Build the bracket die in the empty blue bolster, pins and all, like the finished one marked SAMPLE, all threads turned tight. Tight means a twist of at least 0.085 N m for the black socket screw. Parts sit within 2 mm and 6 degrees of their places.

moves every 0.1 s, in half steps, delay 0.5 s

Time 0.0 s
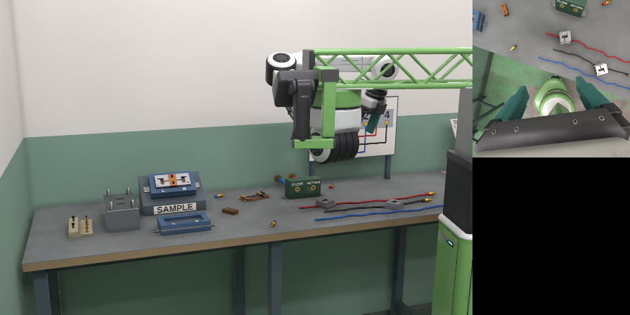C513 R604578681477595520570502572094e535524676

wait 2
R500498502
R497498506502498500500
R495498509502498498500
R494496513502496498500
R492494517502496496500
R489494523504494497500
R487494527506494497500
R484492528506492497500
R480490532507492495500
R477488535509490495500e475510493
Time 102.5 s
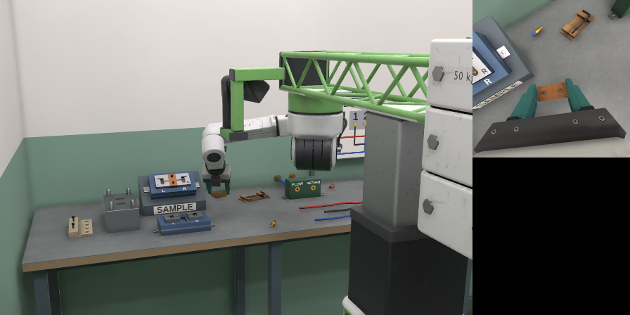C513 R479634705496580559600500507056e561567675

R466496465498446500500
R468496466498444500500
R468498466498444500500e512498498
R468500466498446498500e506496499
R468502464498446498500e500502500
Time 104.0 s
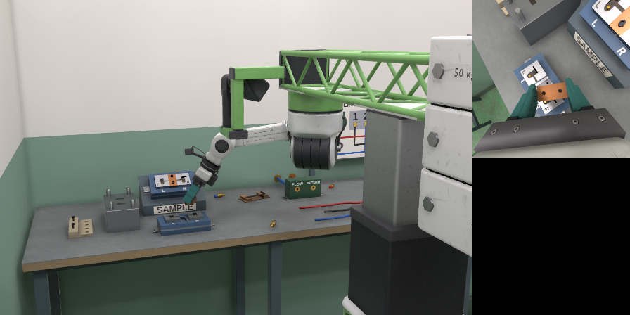C513 R455634679446584503505500600056e568572674

R493510489500482500500
R495516491500488500500
R499520496
R500516498
R500508500
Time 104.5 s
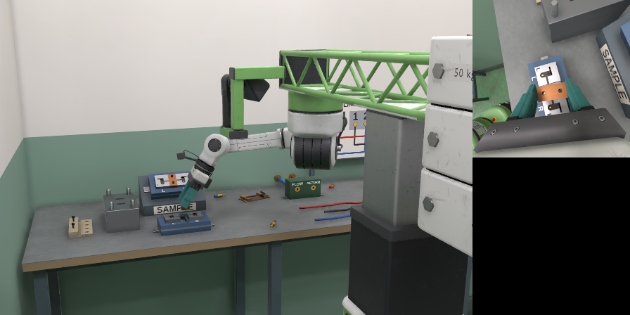C513 R451637674448585487477500597056e563579675

R500502500
hold
hold
hold
hold
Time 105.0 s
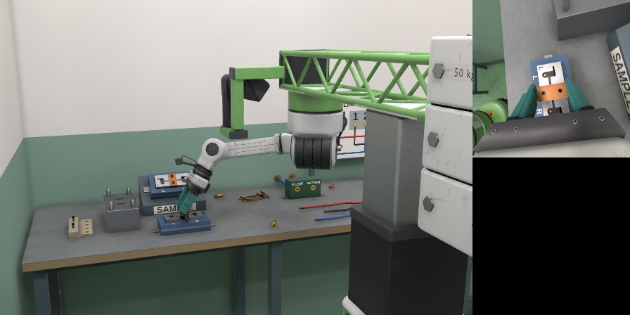C513 R450641673449585485472500596056e562582674

R500500500
R500502500500498498500
R500506498
R502508498
R500506500
R498504500
hold
R498502500
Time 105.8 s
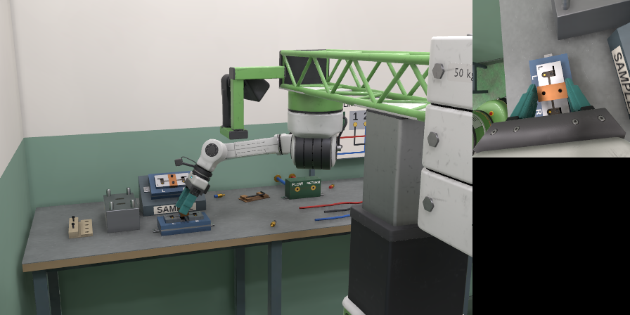C513 R450642673450585484471501596056e561582674

R500502500499500504500
R500506500499500506500
R500506500499500508500
R502506500497500510500
R502508498496500512500
